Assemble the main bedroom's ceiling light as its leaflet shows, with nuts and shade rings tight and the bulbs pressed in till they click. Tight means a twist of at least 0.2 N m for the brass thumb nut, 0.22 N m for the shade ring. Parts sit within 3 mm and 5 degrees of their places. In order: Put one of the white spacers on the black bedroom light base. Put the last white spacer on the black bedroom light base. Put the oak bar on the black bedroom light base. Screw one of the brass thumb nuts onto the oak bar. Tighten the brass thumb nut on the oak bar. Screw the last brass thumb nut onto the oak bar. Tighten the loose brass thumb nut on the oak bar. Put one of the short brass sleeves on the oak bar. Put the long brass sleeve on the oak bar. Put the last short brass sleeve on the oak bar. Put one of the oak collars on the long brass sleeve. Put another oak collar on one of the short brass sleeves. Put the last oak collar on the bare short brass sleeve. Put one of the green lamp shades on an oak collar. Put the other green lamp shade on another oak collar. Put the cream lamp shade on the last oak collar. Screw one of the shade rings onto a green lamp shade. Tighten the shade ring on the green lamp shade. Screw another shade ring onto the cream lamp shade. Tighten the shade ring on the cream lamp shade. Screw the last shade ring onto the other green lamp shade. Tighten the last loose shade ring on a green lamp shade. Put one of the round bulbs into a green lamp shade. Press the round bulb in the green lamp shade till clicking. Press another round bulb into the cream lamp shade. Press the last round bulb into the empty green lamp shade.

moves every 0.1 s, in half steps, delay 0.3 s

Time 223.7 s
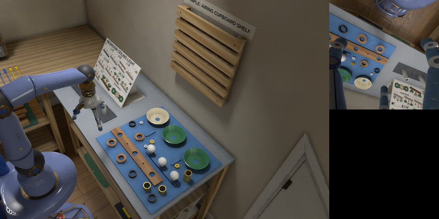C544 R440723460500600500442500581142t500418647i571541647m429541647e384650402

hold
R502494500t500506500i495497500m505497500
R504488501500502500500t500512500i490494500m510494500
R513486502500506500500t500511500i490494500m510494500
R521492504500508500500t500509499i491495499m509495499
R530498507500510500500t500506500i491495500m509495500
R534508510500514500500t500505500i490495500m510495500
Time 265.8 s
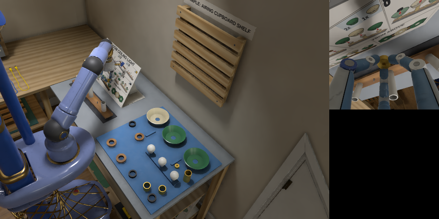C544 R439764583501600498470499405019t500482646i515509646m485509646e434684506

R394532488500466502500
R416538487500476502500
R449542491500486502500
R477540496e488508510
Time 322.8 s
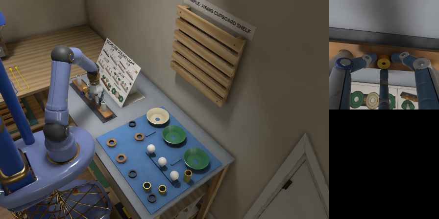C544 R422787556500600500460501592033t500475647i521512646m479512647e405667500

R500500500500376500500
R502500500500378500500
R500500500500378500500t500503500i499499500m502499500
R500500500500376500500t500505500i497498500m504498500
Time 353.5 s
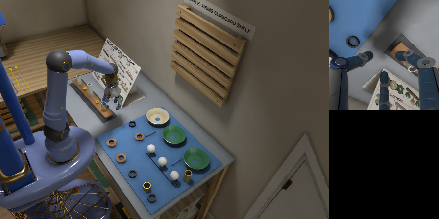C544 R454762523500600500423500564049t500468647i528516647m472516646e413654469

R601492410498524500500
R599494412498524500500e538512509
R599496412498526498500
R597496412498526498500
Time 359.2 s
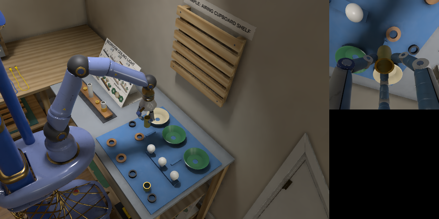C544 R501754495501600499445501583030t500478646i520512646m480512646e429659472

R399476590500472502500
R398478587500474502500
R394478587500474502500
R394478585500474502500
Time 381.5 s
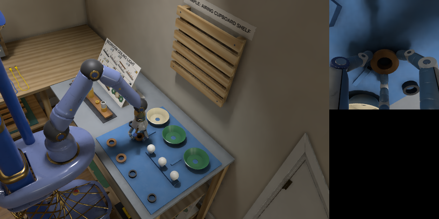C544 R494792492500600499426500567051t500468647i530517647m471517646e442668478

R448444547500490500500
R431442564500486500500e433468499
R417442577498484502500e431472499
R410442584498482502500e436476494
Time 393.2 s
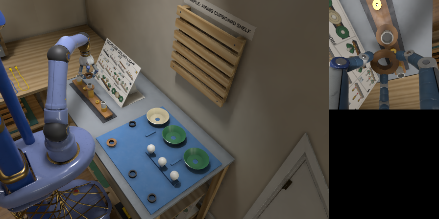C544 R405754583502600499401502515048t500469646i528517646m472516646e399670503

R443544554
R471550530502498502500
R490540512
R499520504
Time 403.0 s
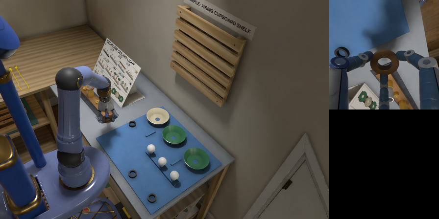C544 R447768506501600499404502529050t500468646i529517646m471517646e428656445

R469494591502494500500
R475510572502496502500
R486528543
R494536522
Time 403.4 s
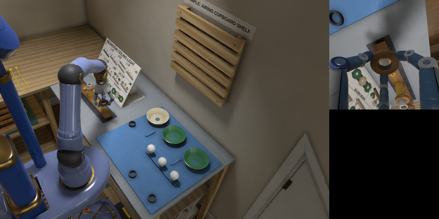C544 R439760530501600498403501524050t500468646i529517646m471517646e426662459

R499526506
hold
hold
R500500500
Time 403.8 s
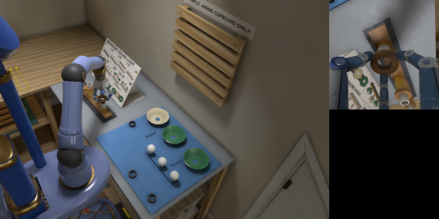C544 R435765540501600499402501522050t500468646i529517646m471517646e425668468

R500502500
R500512498
R502522498
R502522500
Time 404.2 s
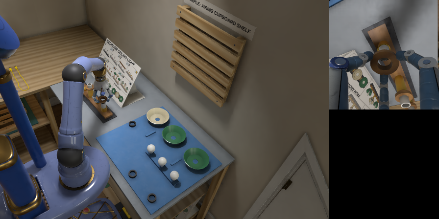C544 R435766541501600499403501522050t500468646i529517646m471517646e425668468

R500522500
R500536498
R500550500
R500542500
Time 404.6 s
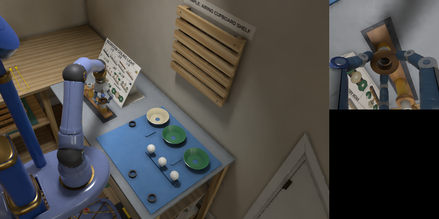C544 R436770540501600499403501522050t500468646i529517646m471517646e426669469

R500522500
R500508498
R500502500
hold
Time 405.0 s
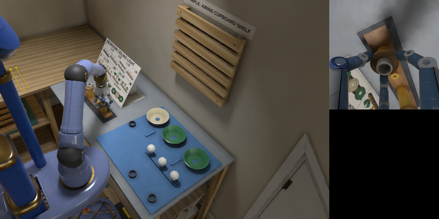C544 R436778540501600499402501522050t500468646i529517646m471516646e426672473

hold
R500500500500498500500t500509497i488492496m513494496
Rt500502500i498499500m502499500
Rt500499500i501500500m499500500
Rt500499500i501501500m499501500
Rt500498500i501501500m499501500
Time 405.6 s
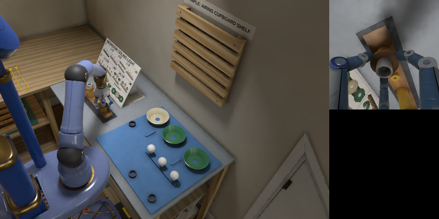C544 R436779540501600499402501522050t500468646i529517646m471517646e426672473

Rt500498500i502501500m498501500
Rt500497500i503502500m497502500
Rt500497500i502501500m498501500
hold
Rt500498500
R500492500
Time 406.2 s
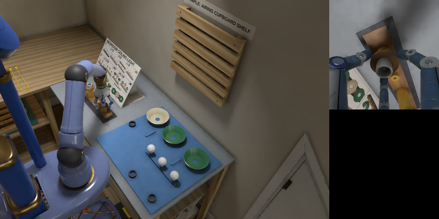C544 R436779540501600499402501521059t500464647i533519647m467519646e426672473

R500474500i501500500
R507458497t500496500i504502500m496503500
R526454487500502500500t500490500i509505500m492505500
R551460478500504500500t500485500i513507500m487508500
R578466469500508500500t500483500i515509500m485509500
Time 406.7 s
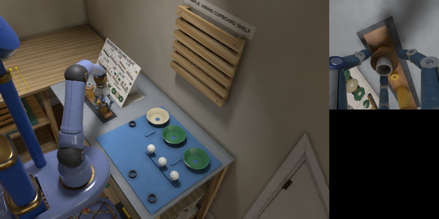C544 R436777541501600499402501521061t500461647i533519647m467519646e426671472

R599472463500510500500t500483500i516509500m484509500e526484475
R612476458498514500500t500483500i516509500m484509500
R619482453498516498500t500481500i516509500m484509500
R621486451500516498500t500483500i516509500m484509500
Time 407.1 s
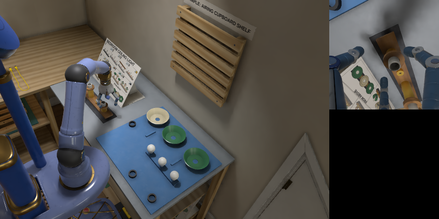C544 R445769536501600500403501524089t500446647i545526647m455526647e430667466

R621488451500516500500t500491500
R621490449500518500500t500494499
R620492445500518498500t500498500
R615494441498516498500
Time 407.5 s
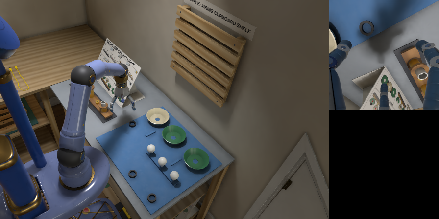C544 R469764526501600499406501534137t500423647i566538647m434538647e437665461

R615496439498516500500
R612498438500518500500
R612498434500518498500e542514494
R611498432500518498500e544516496
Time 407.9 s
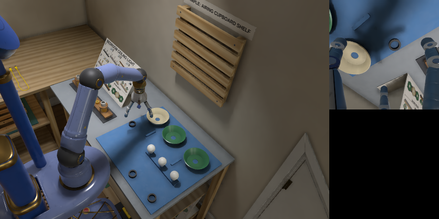C544 R494763515500600499411501546142t500418647i571541647m429541647e447665459

R609500430500518498500e549520493
R608502425500516498500e555522488
R603504421500516498500e556526485
R601506420500518500500e558528483
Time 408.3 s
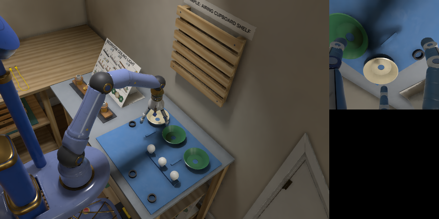C544 R517762501500600499418500557142t500418647i571541647m429541647e457669457

R600508418500518498500e561534480
R600510416500518498500e563538478
R598512416502516498500e565544476
R596518417502514498500
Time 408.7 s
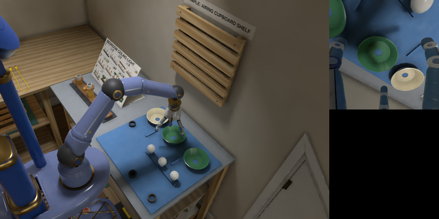C544 R539763485499600498425501567142t500418647i571541647m429541647e469674454

R589522420500512498500
R578526430500510498500
R560532450500508498500
R537538471
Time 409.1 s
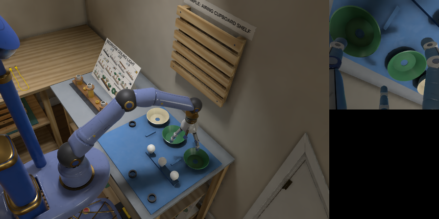C544 R557765469499600499433500574142t500418647i571541647m429541647e483684449

R518534486
R506518497
hold
hold
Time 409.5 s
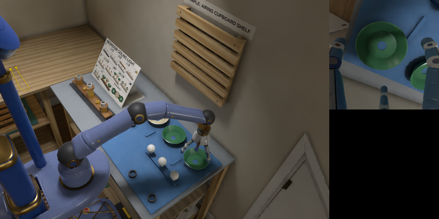C544 R572773455499600498438501578142t500418647i571541647m429541647e493695444

R500512500
R500528500
R500544500
R500548500
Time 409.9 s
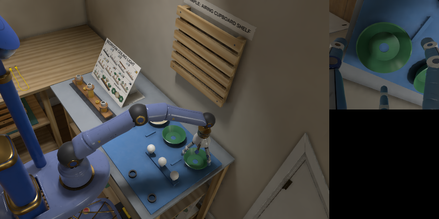C544 R573775455500600498438501578142t500418647i571541647m429541647e494696443

R500544500
R500532500
R500516500
hold
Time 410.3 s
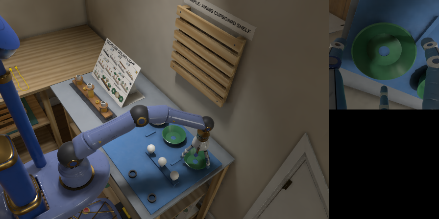C544 R573783455500600498438501578142t500418647i571541647m429541647e495699444

hold
Rt500503500i497499500m503499500
Rt500505500i495498500m505498500
hold
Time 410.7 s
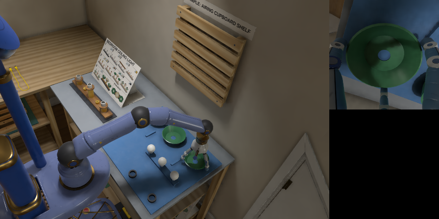C544 R573787455500600498438501578142t500418647i571541647m429541647e496701444

Rt500504499i497498499m503498499
Rt500498500i502500500m503498500
Rm503498500
Rt500504502i494496502m504497502
Rt500511502i486492503m510494503
Rt500515503i481489504m515491504
Ri484490503m516491503
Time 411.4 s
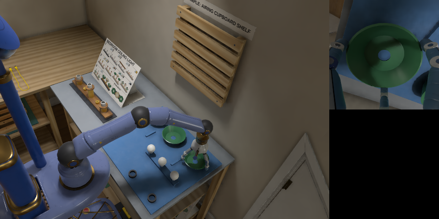C544 R573787455500600498438501578139t500421646i568539647m435538647e496701444

hold
Rm515492503
hold
R498496500
R493482503
R483464509500498500500
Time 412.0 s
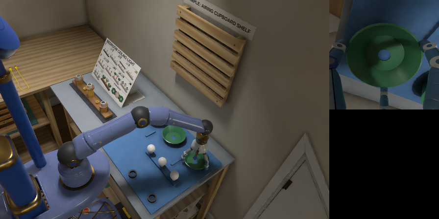C544 R573787455500600498438501578134t500423647i565538647m437536648e496700444

R462448524500494500500
R438442538500490502500e447432522
R414442553500488502500e430422528
R398446562500486500500
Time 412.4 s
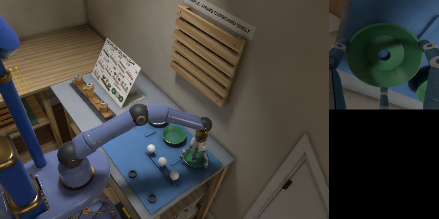C544 R571783456500600498437502578134t500423647i565538647m437536648e494697445

R388452566500484500500
R386458566498484502500
R385464571498484502500
R385468571498484502500
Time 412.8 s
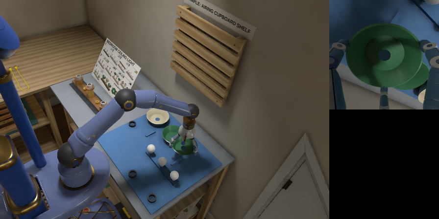C544 R553771468501600499430501572134t500423647i565538647m437536648e480681449

R383472571500482502500
R385474571500482502500i484489504e431466503
R385476571500484502500e436474504
R383478571498484502500
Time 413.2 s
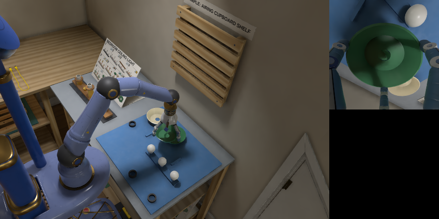C544 R529764482501600499422502563134t500423647i565538647m437536648e463669451

R385482569498484502500
R385484571500482502500
R383486571500482502500
R383486571500484502500
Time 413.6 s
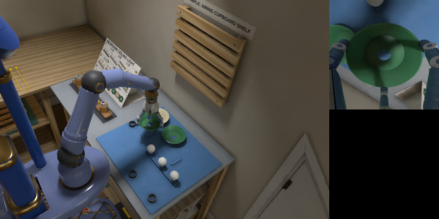C544 R505759497501600499415502553134t500423647i565538647m437536648e449662451

R383488571500484502500
R383492571500482502500
R383494571500482502500
R385496569500484500500e463510529
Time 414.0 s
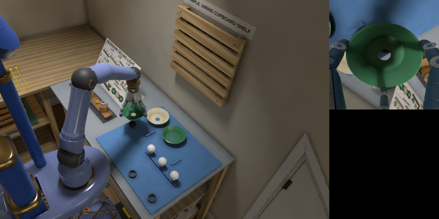C544 R481757512501600499410501543134t500423647i565538647m437537648e440660451

R387502568502486500500e462514536
R389508568502488502500
R401514559500490502500
R418520548500492502500
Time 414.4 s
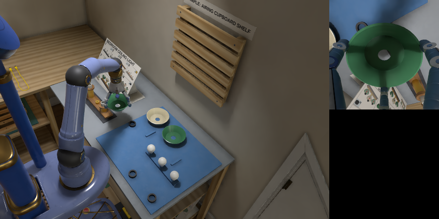C544 R457756527501600499405502531134t500423647i565538647m437537648e433661456

R445530533t499512503m514493503
R473534517t499512503
R491524506t499512503
Rt499512503
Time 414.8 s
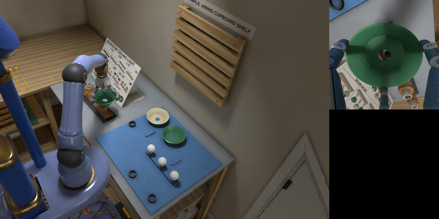C544 R437760539501600499403501525134t500423647i565538647m437537648e427666464

Rt499513503i483489504
Rt499513503
Rt499512503
Rt499512503
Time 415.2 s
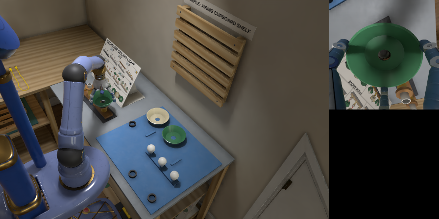C544 R435764541501600499403501525134t500423647i565538647m437537648e426668467

Rt498512503
R502498498t498513503m513493503
Rt498513503
Rt498512502
Rt498512502i483488504
Rt498512502
R500500500t498512503
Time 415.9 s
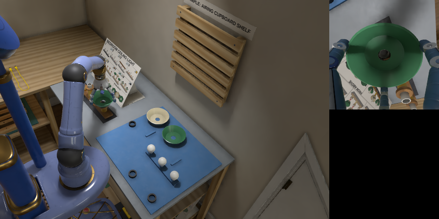C544 R435764541501600499403501525134t500423647i565538647m437537648e426667467

R500504500t498512503
R500508500t498512503
R500514500t498513503
R500518500t498513503i483489504
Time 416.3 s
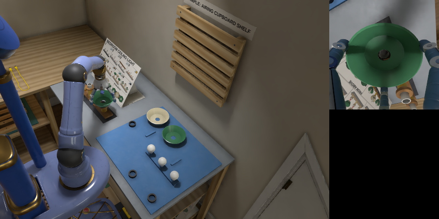C544 R435764541501600499403501525134t500423647i565538647m437537648e426668467

R500522500t498513503
R500522500t498513503
R500516500t498513503
R500510500t498513503
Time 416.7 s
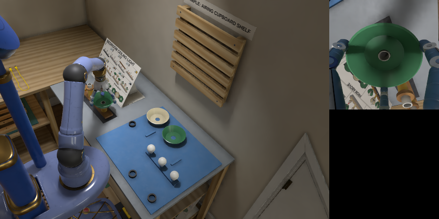C544 R435767541501600499403501525134t500423647i565538647m437536648e426668468

Rt498513503
Rt498513503
Rt498513503
Rt498513503
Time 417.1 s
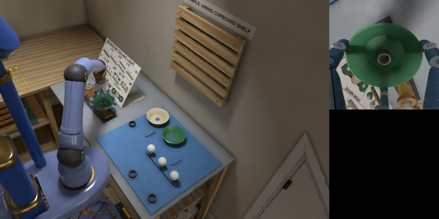C544 R435770541501600499403501525134t500423647i565538647m437537648e427669470

Rt499508502i489492503m509495502
Rt500502501i498498501m502499501
Rt500499500i501500500m499500500
Rt500499500i501501500m499501500
Rt500499500i501501500m499501500
Rt500498500i502501500m498501500
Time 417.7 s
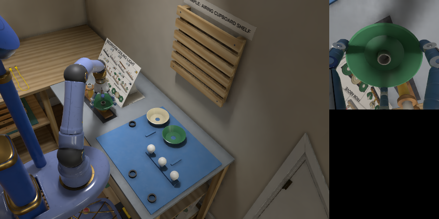C544 R435770541501600499403501525135t500422647i566538647m436537648e427669470

Rt500497500i503501500m497502500
hold
Rm497502500
hold
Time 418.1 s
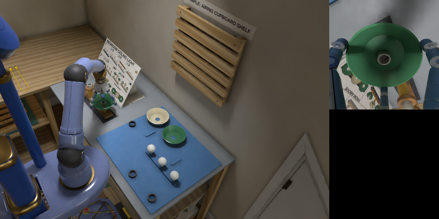C544 R435770541501600499403501525142t500418647i570541646m432539647e427669470

R500494500m498501499
R500474500
R507458495
R526454485
R549462470500502500500
R577470455500506500500
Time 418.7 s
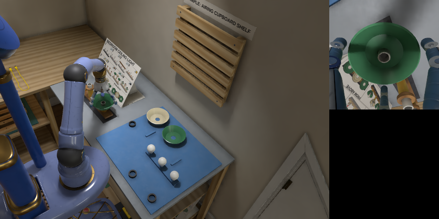C544 R435767541501600499403501525142t500417647i571541646m430541647e427669469

R597478443500510500500e523476461
R612486434498512500500e525480463
R615490431498512498500
R619494431498514498500
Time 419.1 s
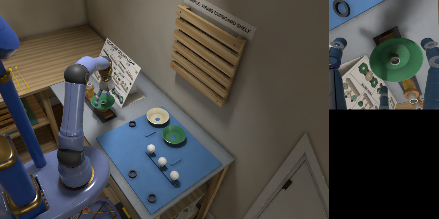C544 R447760533501600500404501528142t500417647i571541646m429541646e430664462

R619496431500514500500
R617500431500516500500
R617502431500516498500
R615504431498514498500
